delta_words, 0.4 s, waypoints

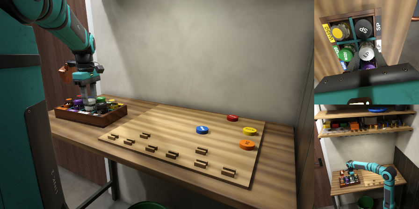R -287 240 809, 0 100 0, -36 0 -93, 42. Camera 331, -1 31 95, 100 2 0

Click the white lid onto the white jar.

R left 2 down 8 close 10
